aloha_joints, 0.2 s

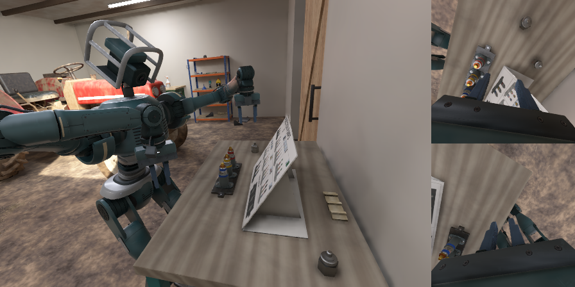R joints 124 52 -109 131 -69 83 -70, 321 -175 173, 0 0 -100, -57 -82 0, 25. L joints 100 67 -74 109 -78 112 -16, 397 332 237, 1 0 -100, 86 50 1, 55. Torso joints 374. Base. Camera 769 -558 495, -50 79 -35, 86 50 -9
[1.739, 1.176, -1.292, 1.895, -1.369, 1.950, -0.280, 0.50, 2.157, 0.902, -1.898, 2.290, -1.210, 1.451, -1.224, 0.23, 0.374, 0.000, 0.000, 0.000]

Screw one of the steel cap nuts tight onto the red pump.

[1.736, 1.173, -1.295, 1.887, -1.373, 1.950, -0.286, 0.50, 2.153, 0.897, -1.899, 2.283, -1.211, 1.450, -1.227, 0.23, 0.374, 0.005, 0.001, 0.017]
